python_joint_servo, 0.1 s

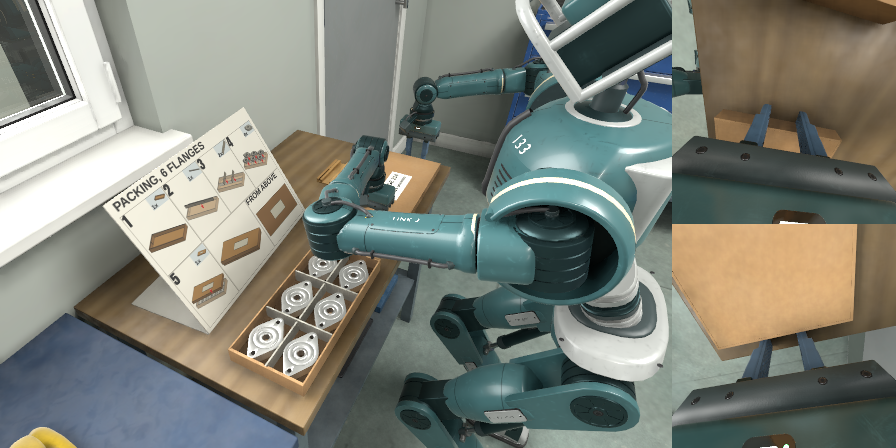R joints 60 75 -71 101 81 -81 -65, 414 -418 17, 0 0 -100, 100 0 0, 36. L joints 77 7 -91 89 77 -86 -8, 411 -48 14, -1 0 -100, 100 0 -1, 36. Torso joints 256. Base. Camera 108 710 679, 36 -69 -63, -89 -46 0
right.servo_j([1.049, 1.316, -1.242, 1.756, 1.416, -1.418, -1.139])
right.gripper.move(0.036)
left.servo_j([1.340, 0.120, -1.597, 1.545, 1.348, -1.509, -0.137])
left.gripper.move(0.036)
torso.move(0.256)
base.move(0.000, 0.000, 0.000)

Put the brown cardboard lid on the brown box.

right.servo_j([1.044, 1.309, -1.244, 1.761, 1.410, -1.411, -1.128])
left.servo_j([1.340, 0.115, -1.597, 1.540, 1.347, -1.508, -0.138])
